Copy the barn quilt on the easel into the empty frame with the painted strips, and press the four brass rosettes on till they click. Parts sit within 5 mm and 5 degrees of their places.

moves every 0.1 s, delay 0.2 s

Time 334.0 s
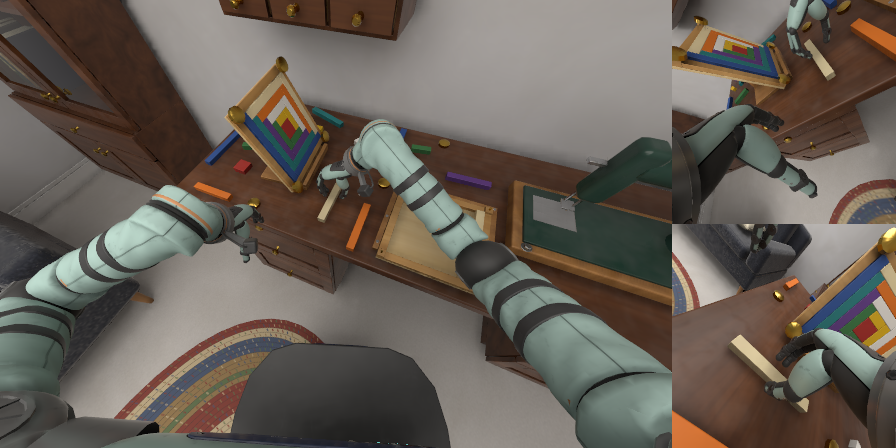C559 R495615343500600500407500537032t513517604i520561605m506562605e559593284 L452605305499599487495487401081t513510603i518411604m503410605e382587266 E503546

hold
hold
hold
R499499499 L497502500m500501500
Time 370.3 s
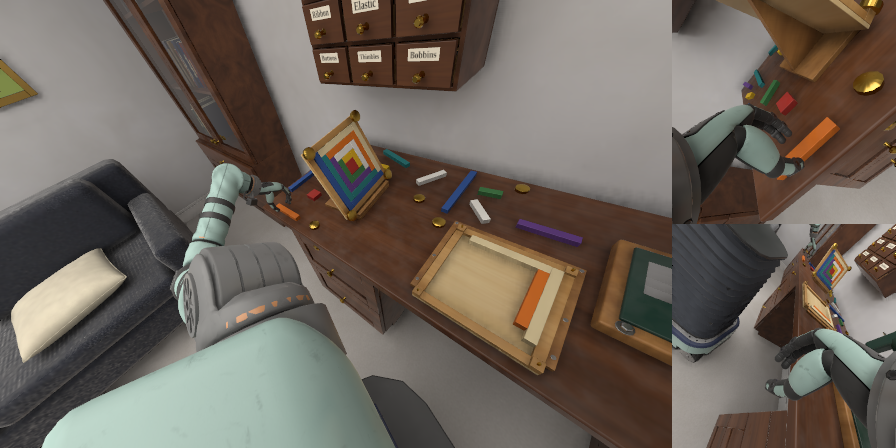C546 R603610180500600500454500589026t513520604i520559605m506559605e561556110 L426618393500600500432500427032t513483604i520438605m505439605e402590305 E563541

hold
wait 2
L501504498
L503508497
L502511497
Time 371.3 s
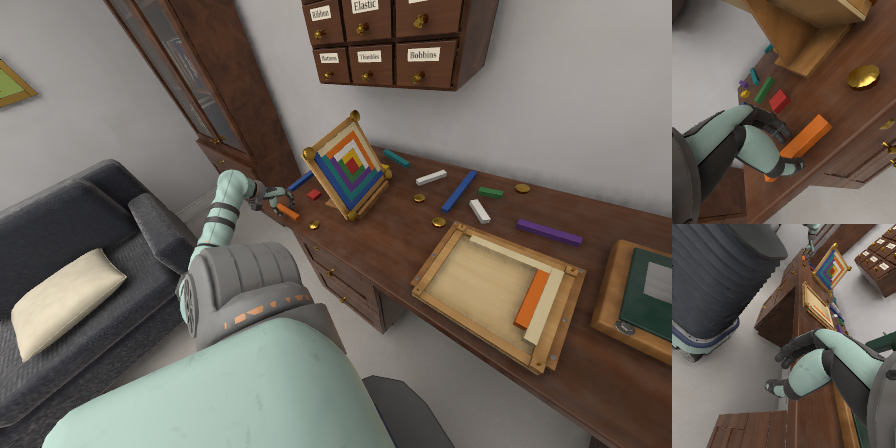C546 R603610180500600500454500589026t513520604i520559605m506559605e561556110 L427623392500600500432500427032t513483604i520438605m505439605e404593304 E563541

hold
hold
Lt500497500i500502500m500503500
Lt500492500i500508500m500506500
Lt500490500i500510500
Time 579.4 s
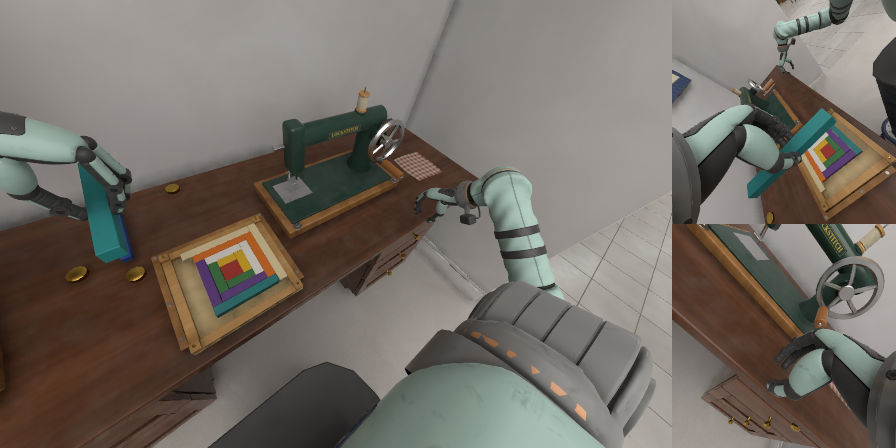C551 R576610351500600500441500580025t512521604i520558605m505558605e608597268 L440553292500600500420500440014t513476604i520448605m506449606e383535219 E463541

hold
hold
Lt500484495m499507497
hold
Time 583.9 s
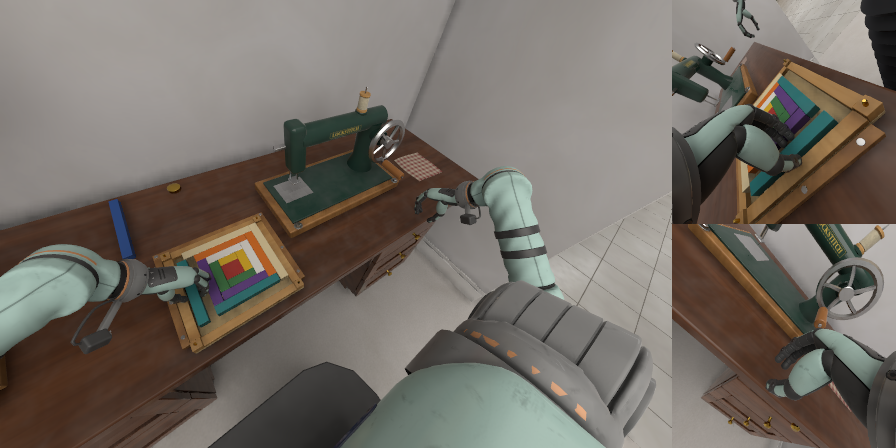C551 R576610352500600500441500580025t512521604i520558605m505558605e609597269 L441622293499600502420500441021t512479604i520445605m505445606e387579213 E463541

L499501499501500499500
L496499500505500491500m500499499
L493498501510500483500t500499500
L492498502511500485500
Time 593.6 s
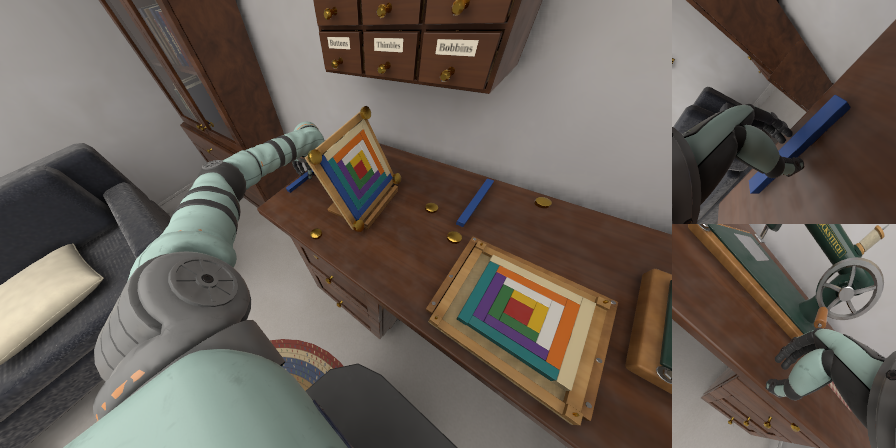C549 R634610177500600500567500574025t512521604i520558605m505558605e559597129 L450624417499600500573500432032t512483604i520439605m506438605e427565337 E543541

Lt500495500i500506500m500505500
Lt500496500i500506500m500505500
hold
Lt500499499i499502499m500501499
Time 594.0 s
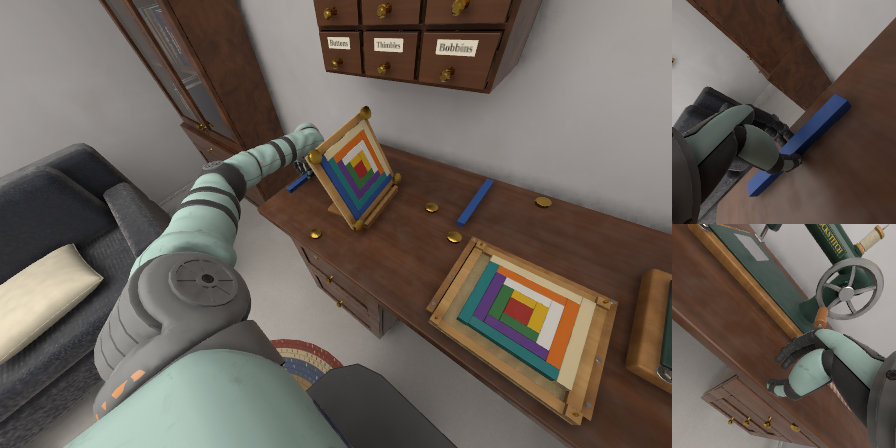C549 R634610177500600500567500574025t512521604i520558605m505558605e559597129 L450625416499600500573500432019t513477605i520445606m506446605e427565337 E543541

Lt501492497i499503498m499503498
Lt501486495i499506497m499506497
Lt502484495i499507498m499507497
L499499499
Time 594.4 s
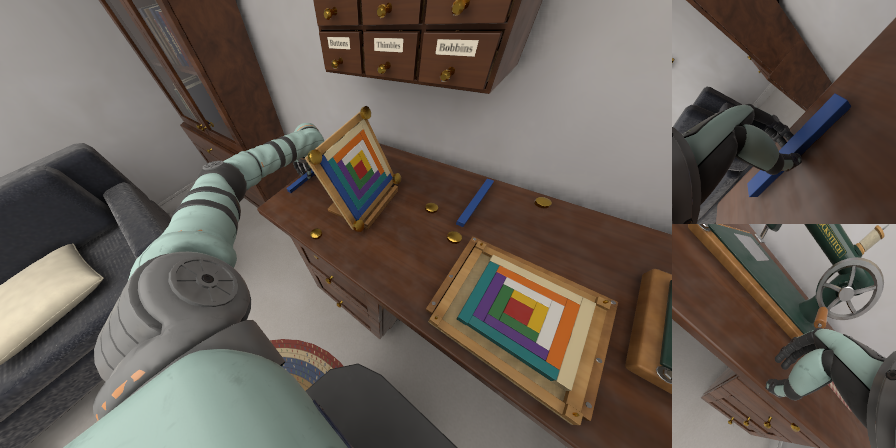C549 R634610177500600500567500574025t512521604i520558605m505558605e559597129 L450625416499600500573500432016t513476604i520447605m505447605e427565337 E543541

L499493499t501486496e507495503
L499484498
L501469495
L504456492
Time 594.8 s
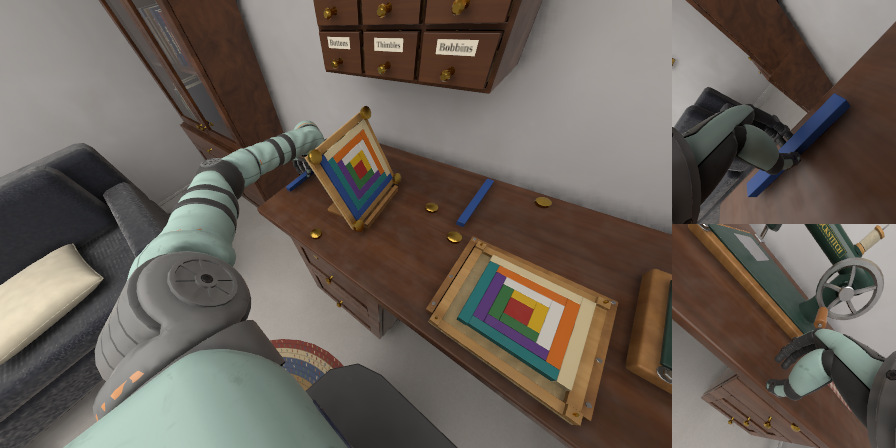C549 R634610177500600500567500574025t512521604i520558605m505558605e559597129 L450622416499600500573500432015t513475604i520447605m505448605e426564337 E543541

L508448488500500499500
L511445484
L514445481501502498500
L517446478501505498500
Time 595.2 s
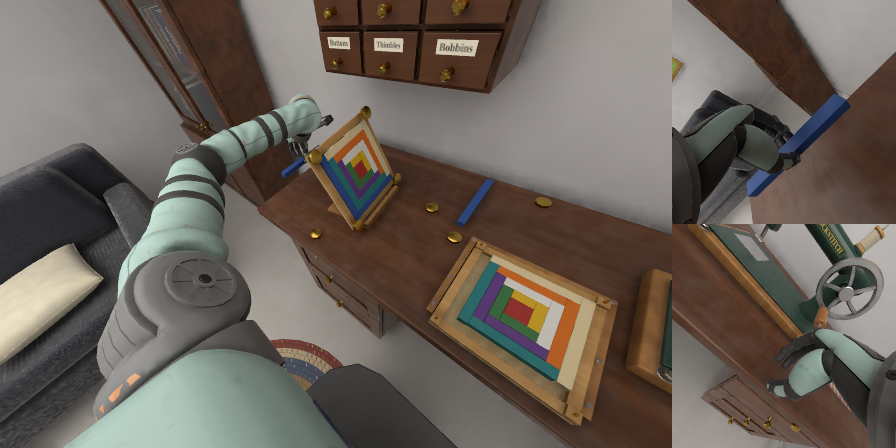C549 R634610177500600500567500574025t512521604i520558605m505558605e559597129 L453602412500600500573500431015t513475604i520447605m505447605e422554337 E543541

L519448475501508497500
L522451473501512497500
L525455471500515496500
L528459469500517496500
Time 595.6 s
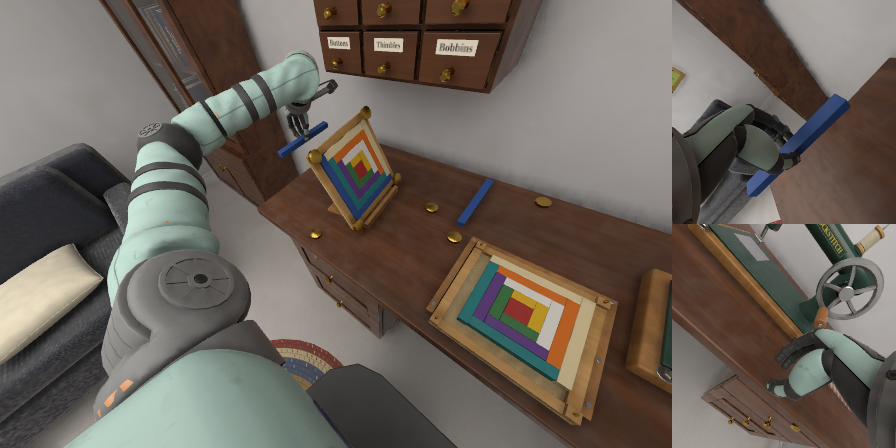C549 R634610177500600500567500574025t512521604i520558605m505558605e559597129 L462578402503600503566500425015t513475604i520447605m505447605e417543334 E543541

L532465467501519495500
L535471465500520495500
L537477463499521495500
L539483461499522496500
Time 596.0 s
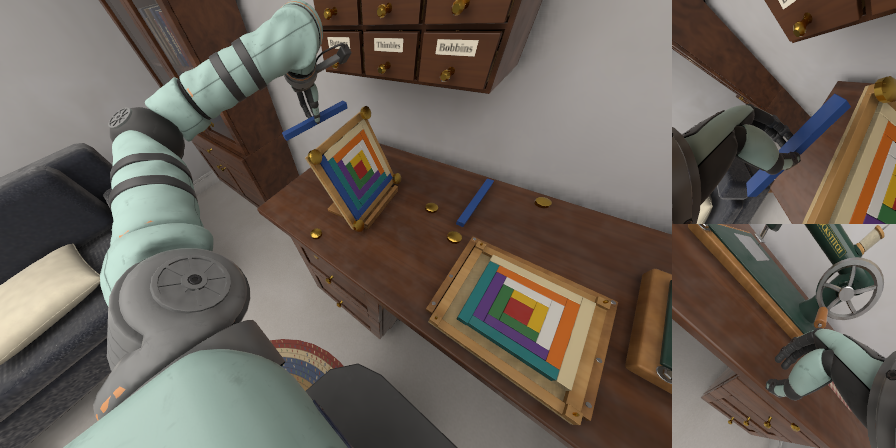C549 R634610177500600500567500574025t512521604i520558605m505558605e559597129 L479559386510599502540498408015t513475604i520447605m505447605e415534332 E543541

L541490460499522497500
L542496460499521497500
L542501459499521497500
L541506458499521498500
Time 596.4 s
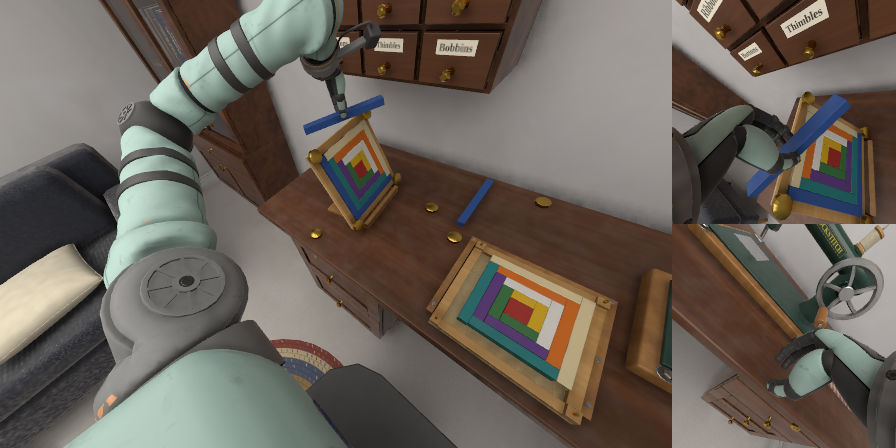C549 R634610177500600500567500574025t512521604i520558605m505558605e559597129 L498554369514599498508497400015t513475604i520447605m505447605e421535335 E543541

L540510456499521499500e543517516
L540513455499520500500
L538517455499519501500
L536520454500518502500
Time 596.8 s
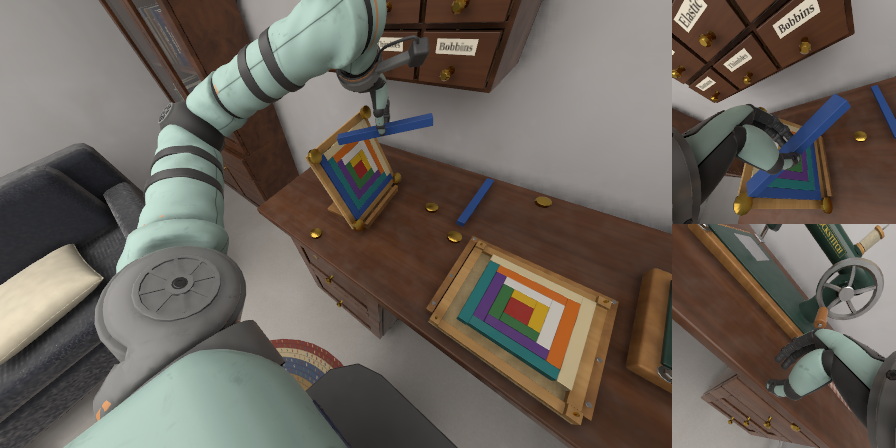C549 R634609177500600500567500574025t512521604i520558605m505558605e559597128 L516557349513599493477496403015t512475604i520447605m505447605e433539340 E543541

L534523453501517502500e552519506
L531525452501516502500e553521503
L528528452501514503500e553519499
L525531452502513503500e552519496
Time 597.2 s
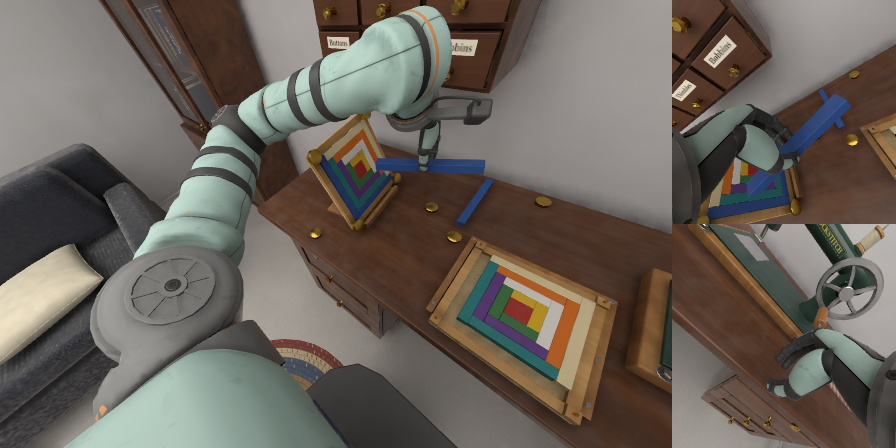C549 R634610177500600500567500574025t512521604i520558605m505558605e559598129 L530566332507599492456496410015t512475604i520447605m505447605e446544343 E543541

L523531451503512503500e552519492
L520532451503511503500e552520488
L518534451503510503500e550521484
L516535451503509503500e550521479
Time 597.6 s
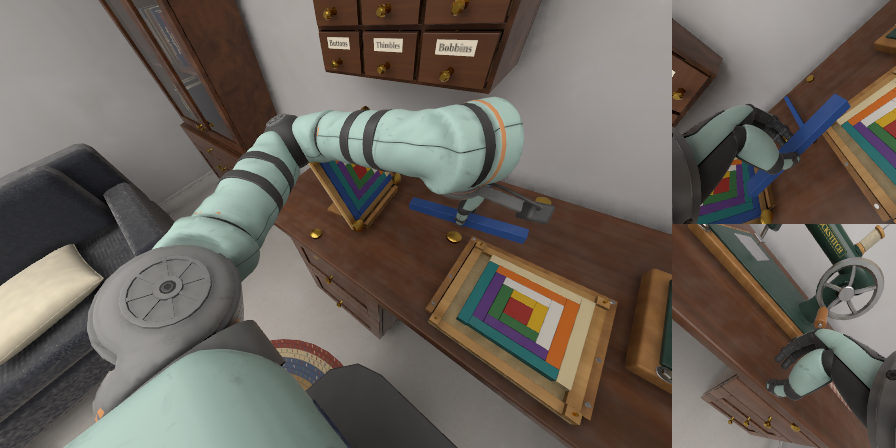C549 R634610177500600500567500574025t512521604i520558605m505558605e559597129 L542579311500600496440497420015t512475604i520447605m505447605e466550341 E543541

L514535452504506502500t500487496i499508498e548519475
L512536452504503502500e547517471
L510537453503501502500e547507468
L508536456503500502500e543505466
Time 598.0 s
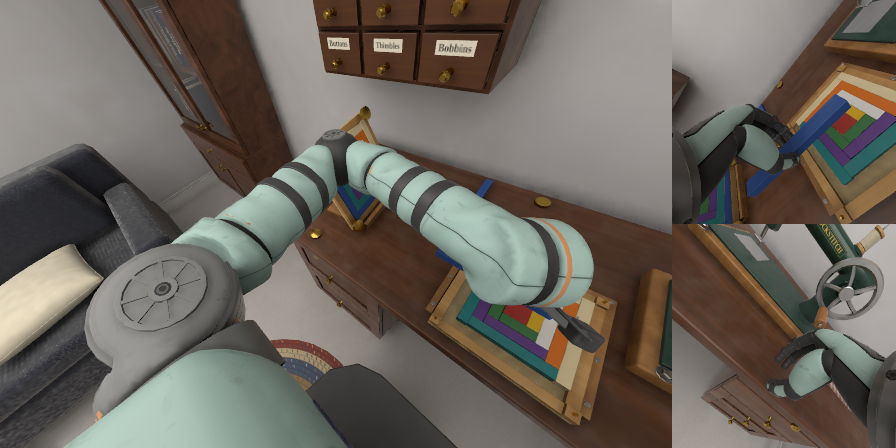C549 R634610177500600500567500574025t512521604i520558605m505558605e559597129 L549595290496600503431499427015t512475604i520447605m505447605e487556333 E543541

L506532463502499502500
L503526472501499501500
L500519482
L499511490500500500500
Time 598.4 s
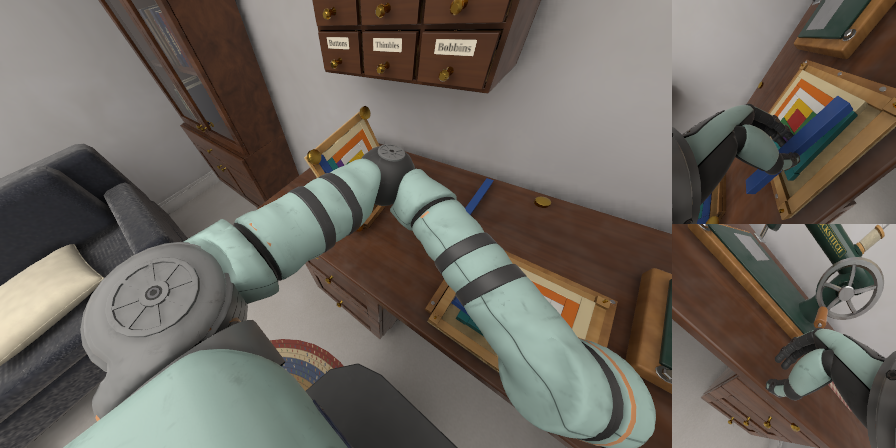C549 R634610177500600500567500574025t512521604i520558605m505558605e558597129 L553610272492599507432500427015t511475604i520448605m505447605e505557320 E543541

L498506496
hold
hold
hold
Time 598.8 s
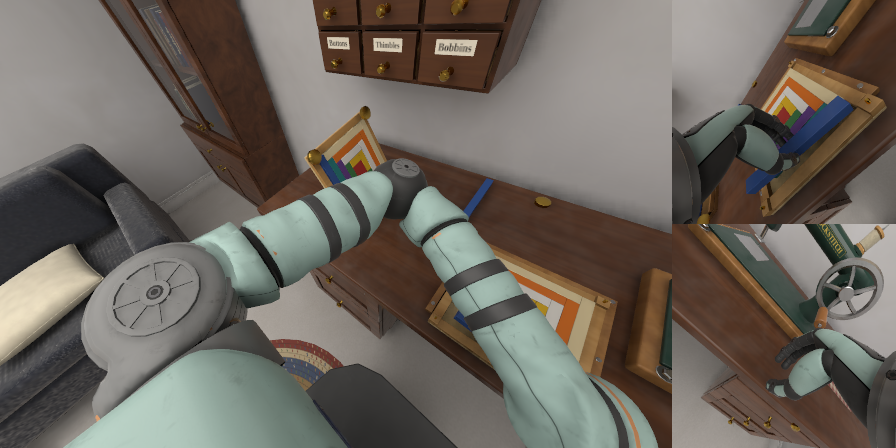C549 R634610177500600500567500574025t512521604i520558605m505558605e559597129 L553615269491599508432500427015t511475604i520448605m505447605e509560315 E543541

L499502500500499499500
L499505500499498498500
L498506500
L498505500500499500500
hold
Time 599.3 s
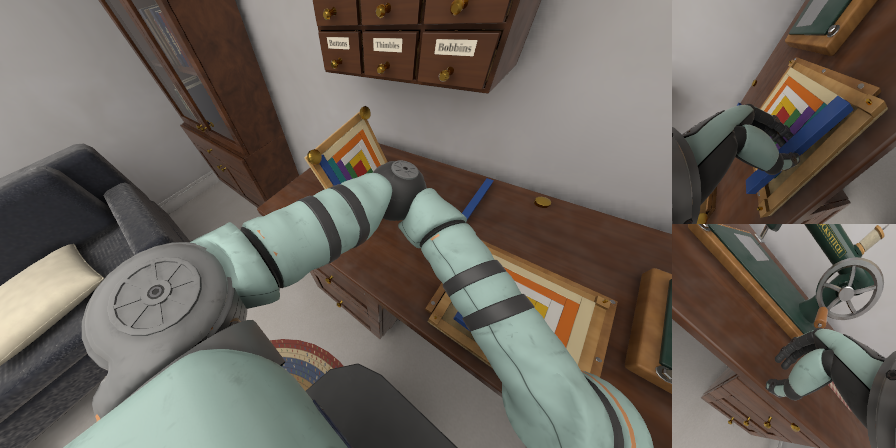C549 R634610177500600500567500574025t512521604i520558605m505558605e559597129 L554616269493600507433500426015t511475604i520448605m505447605e508562315 E543541

L499501500500499499500
L499501500500498499500
L498501500
L498501500t502486496
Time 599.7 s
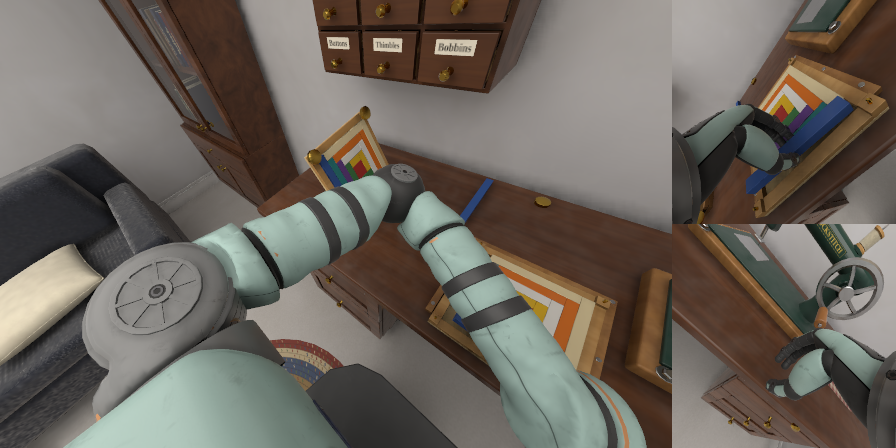C549 R634610177500600500567500574025t512521604i520558605m505558605e559597129 L554618269493600507435500424015t511475604i520448605m505447605e508562314 E543541

L498503500
L498504500
L498505499499500499500
L498504499498501498500
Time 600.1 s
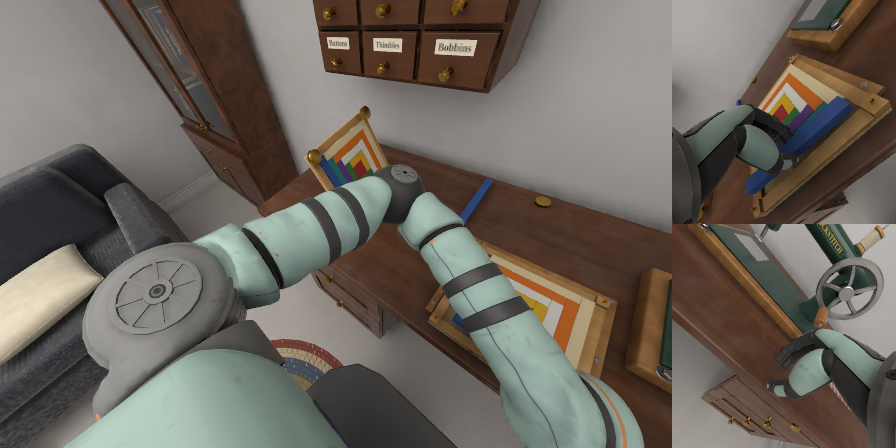C549 R634610177500600500567500574025t512521604i520558605m505558605e559597129 L554618269493600507435500424015t512475604i520448605m505447605e508563315 E543541

L499503499498501497500e494516500
L501503498
L502501497499500499500t502490497i499506498m500505498
L500500497t501496499i500502499m500502499
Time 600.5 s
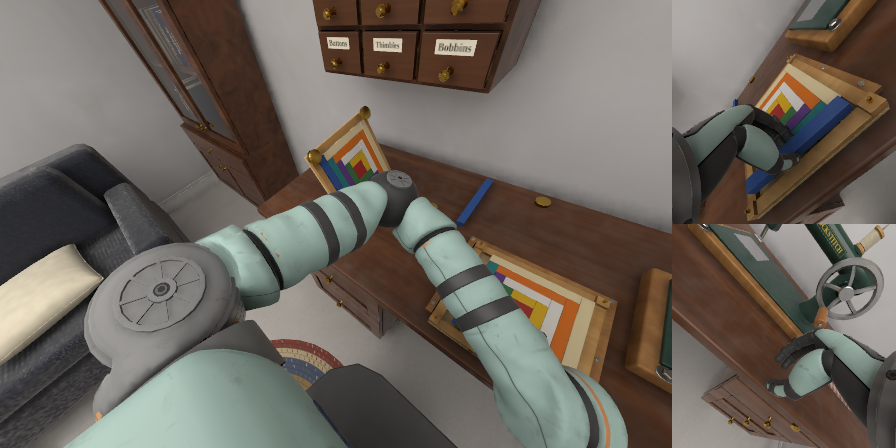C549 R634610177500600500567500574025t512521604i520558605m505558605e559597129 L554620269495600504435500424015t512475604i520448605m505447605e506567315 E543541

Lt500501500i500499500m500499500
Lt500501500i500498500
Lt500502500i500498500m500498500
Lt500502500i500497500m500497500
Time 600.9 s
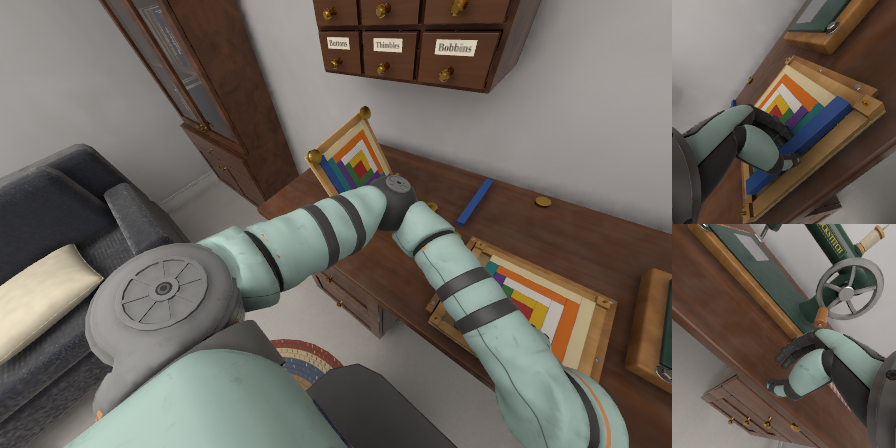C549 R634610177500600500567500574025t512521604i520558605m505558605e559597129 L555621268496600503435500424016t512476604i520447605m505447605e506568315 E543541

Lt500503500m500497500
Lt500502500i500496500
Lt501501500m500498500
hold
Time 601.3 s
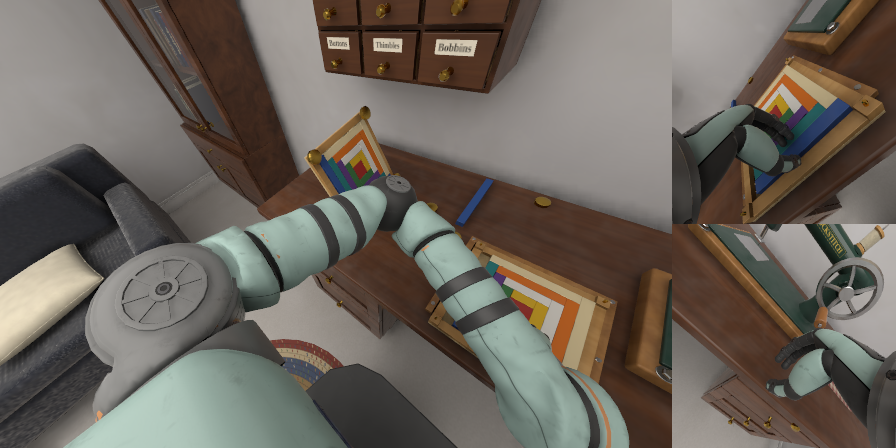C549 R634610177500600500567500574025t512521604i520558605m505558605e559597129 L555620268496600503435500424022t511478604i520444605m505444605e506568315 E543541

hold
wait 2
L497498499
L497495499
hold
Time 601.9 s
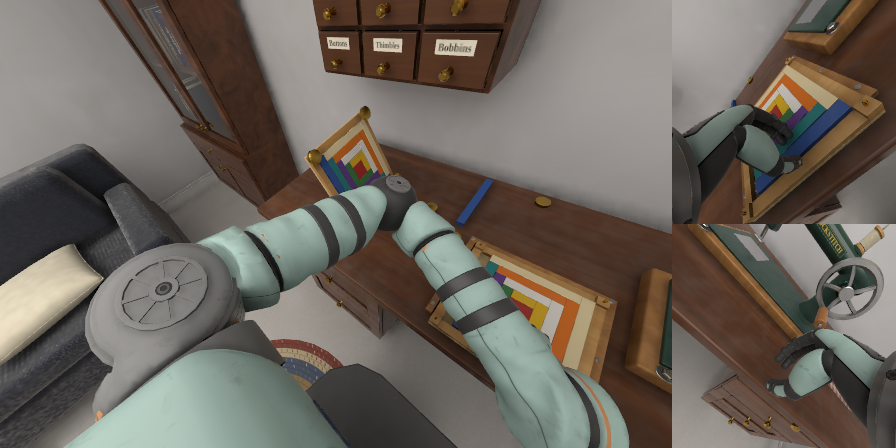C549 R634610177500600500567500574025t512521604i520558605m505558605e559597129 L555620268496600503435500424025t512479604i520441605m505442605e506568315 E543541

hold
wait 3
L497499499
hold
hold
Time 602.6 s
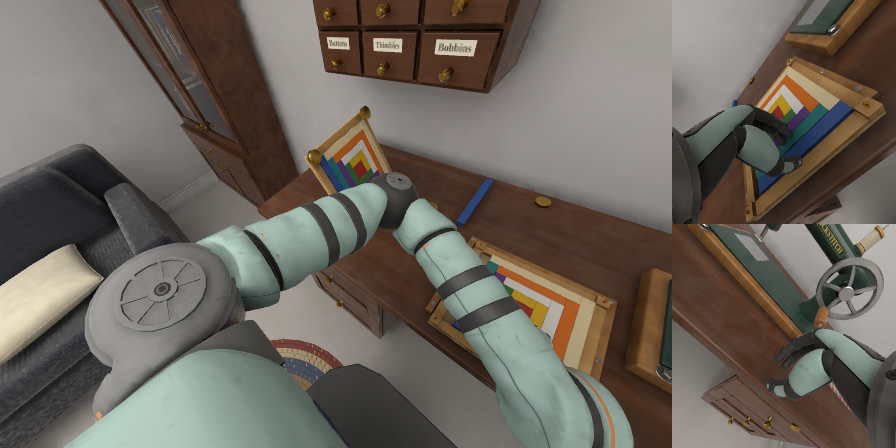C549 R634610177500600500567500574025t512521604i520558605m505558605e559597129 L555619268496600504435500424025t512479604i520441605m505442605e506567315 E543541

hold
R497500505t500496500i500503500m500504500 L498493501
R494500512 L497484504
R491500523i500503500m500503500 L496474513
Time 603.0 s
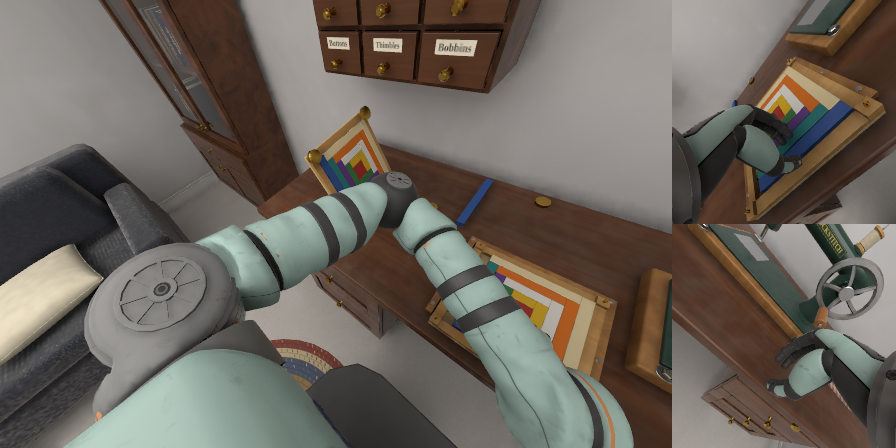C549 R634610177500600500567500574025t512521604i520558605m505558605e559597129 L555619268496600503435500424025t512479604i520441605m505442605e507566315 E543541

R488500532 L494467524500501499500e485485520
R486499537 L490464533500503499500e476487526
R485499538e519506516 L486463537500503499500e470487528
R487500533e518505516 L483462536501503499500e467486526
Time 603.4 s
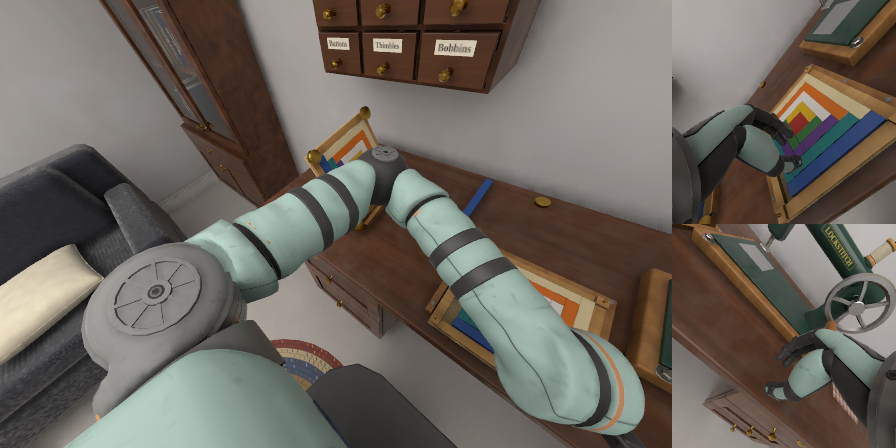C549 R630610189500600500568500574032t512517604i520561605m505562605e560598130 L553606277497600503433501425025t512479604i520441605m505442605e503558321 E543541

R490500526e516503514 L481461534501503499500e466485523
R493500518e513503512 L479460532e466484519
R495500511 L478459531500501500500
R497500504500499500500 L478458530499500500500
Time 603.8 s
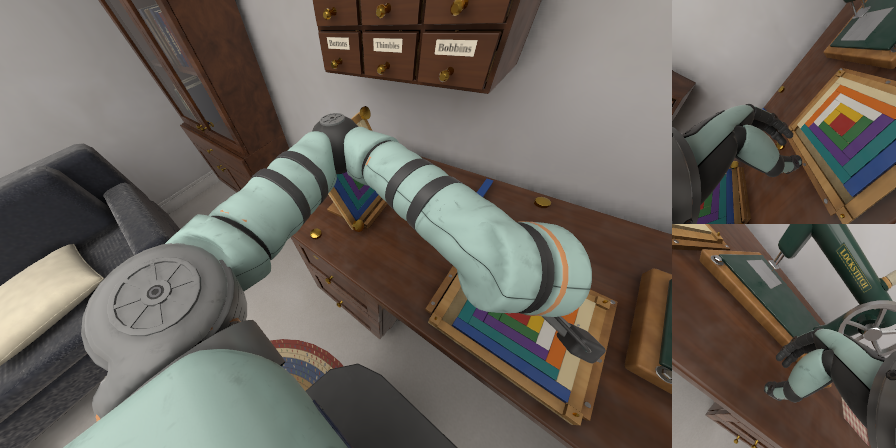C549 R626610202500600500568500574032t512517604i520561605m505562605e566599134 L546589292499600503430502429025t512479604i520441605m505442605e487550334 E543541

R498500500 L479457529498498500500
L482457529499497500500e473483506
L484459528499497500500e479487503
L487465525499497500500
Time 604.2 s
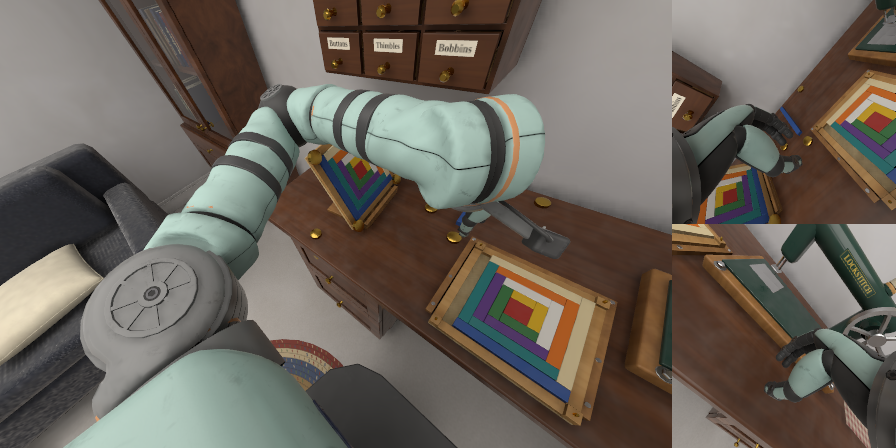C549 R625610204500600500567500574032t512517604i520561605m505562605e567599135 L538569306500600502431501428025t512479604i520441605m505442605e469539340 E543541

L490473521
L492482514
L494490508
L497496504
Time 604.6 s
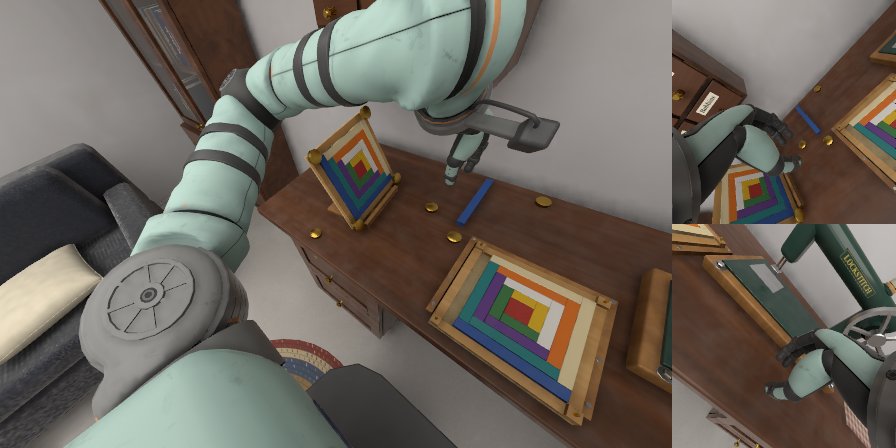C549 R625609204500600500567500574032t512517604i520561605m505562605e567599135 L533555316500600500433500426025t512479604i520441605m505442605e457532341 E543541

hold
hold
hold
B500501501
B503505509
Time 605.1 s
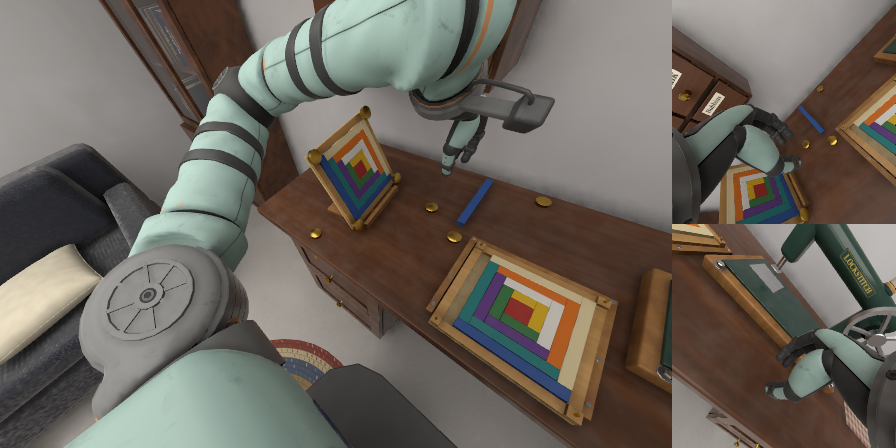C549 R625610204500600500567500574032t512517604i520561605m505562605e567599135 L532553318500600501433500426025t512479604i520441605m505442605e455531341 E543541

B507514524
L497502503499500499500 B512524541
B515532553
B517537560
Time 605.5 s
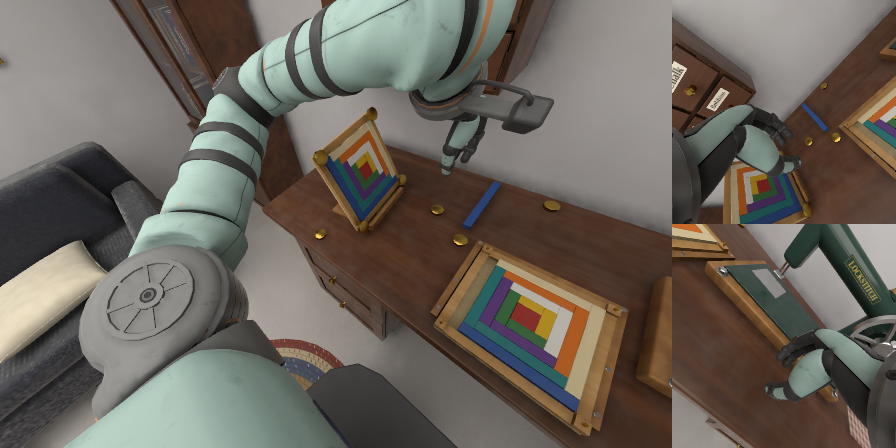C549 R625610205500600500567500574032t512517604i520561605m505562605e566599137 L532553318499600501433500426025t512479604i520441605m505442605e454531343 E543541

B518538563
L498499498500500500500 B517536560
B515530551
B512523539
